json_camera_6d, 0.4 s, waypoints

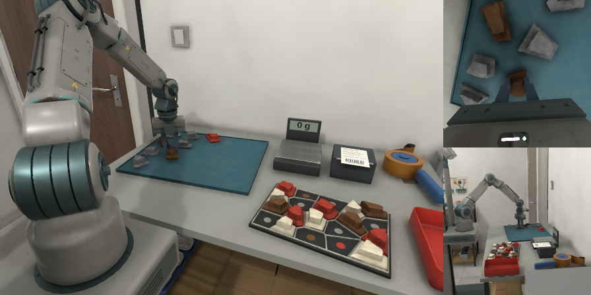R -186 6 966, 1 90 43, 97 -10 20, 28. Base. Camera 455, -1 -90 -43
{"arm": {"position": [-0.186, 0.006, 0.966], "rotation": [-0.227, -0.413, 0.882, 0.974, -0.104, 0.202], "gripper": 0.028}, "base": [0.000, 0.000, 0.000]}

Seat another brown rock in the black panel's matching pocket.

{"arm": {"position": [-0.108, 0.002, 0.875], "rotation": [0.220, -0.416, 0.882, 0.975, 0.085, -0.204], "gripper": 0.000}, "base": [0.000, 0.000, 0.000]}
